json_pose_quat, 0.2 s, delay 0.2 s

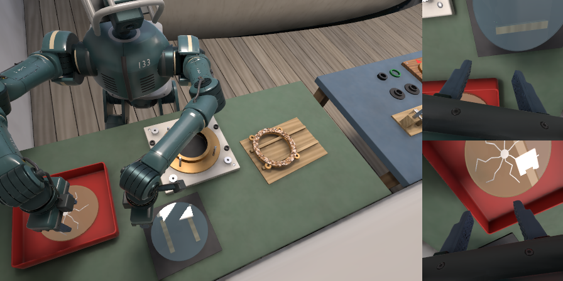R 580 -125 978, -1 5 -100, -100 3 1, 60. L 586 70 978, 0 -5 -100, 100 -4 1, 60. Base. Camera 786 148 1652, -52 15 -84, 11 99 11
{"right": {"position": [0.580, -0.125, 0.978], "rotation": [0.015, -0.697, 0.716, 0.022], "gripper": 0.060}, "left": {"position": [0.586, 0.070, 0.978], "rotation": [0.020, 0.721, 0.693, -0.017], "gripper": 0.060}, "base": [0.000, 0.000, 0.000]}

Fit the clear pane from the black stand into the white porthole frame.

{"base": [0.015, 0.006, 0.169]}
